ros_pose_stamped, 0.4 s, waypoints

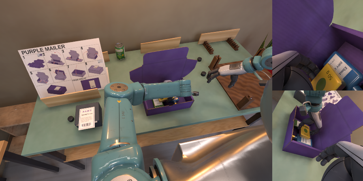R 435 -260 953, 7 -5 -100, 57 82 0, 83, tips 15 -2 125, 22 96 125, 5 96 125. L 488 -13 848, 0 14 -99, -100 0 0, 56, tips 16 -9 124, 21 -81 125, 4 -81 125. Base. Camera 71 215 1517, 58 -9 -81, -19 -98 -4
right_pose: {position: {x: 0.4354, y: -0.2601, z: 0.9529}, orientation: {x: 0.297, y: 0.954, z: -0.012, w: 0.040}}
right_gripper: {position: 0.0826}
right_thumb: {thumb_x: 0.0151, thumb_y: -0.0020, thumb_z: 0.1245}
right_index: {index_x: 0.0217, index_y: 0.0957, index_z: 0.1254}
right_middle: {middle_x: 0.0046, middle_y: 0.0956, middle_z: 0.1249}
left_pose: {position: {x: 0.4885, y: -0.0130, z: 0.8482}, orientation: {x: -0.707, y: 0.704, z: 0.047, w: 0.049}}
left_gripper: {position: 0.0562}
left_thumb: {thumb_x: 0.0157, thumb_y: -0.0095, thumb_z: 0.1243}
left_index: {index_x: 0.0213, index_y: -0.0807, index_z: 0.1253}
left_middle: {middle_x: 0.0043, middle_y: -0.0806, middle_z: 0.1253}
base: {forward: 0.0000, left: 0.0000, turn_left: 0.000}

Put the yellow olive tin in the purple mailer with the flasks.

right_pose: {position: {x: 0.4355, y: -0.2602, z: 0.9526}, orientation: {x: 0.297, y: 0.954, z: -0.012, w: 0.040}}
right_gripper: {position: 0.0828}
right_thumb: {thumb_x: 0.0151, thumb_y: -0.0029, thumb_z: 0.1245}
right_index: {index_x: 0.0216, index_y: 0.0959, index_z: 0.1254}
right_middle: {middle_x: 0.0046, middle_y: 0.0958, middle_z: 0.1249}
left_pose: {position: {x: 0.4886, y: -0.0129, z: 0.8486}, orientation: {x: -0.707, y: 0.704, z: 0.047, w: 0.049}}
left_gripper: {position: 0.0744}
left_thumb: {thumb_x: 0.0156, thumb_y: 0.0011, thumb_z: 0.1244}
left_index: {index_x: 0.0213, index_y: -0.0928, index_z: 0.1253}
left_middle: {middle_x: 0.0043, middle_y: -0.0926, middle_z: 0.1253}
base: {forward: 0.0000, left: -0.0002, turn_left: 0.000}
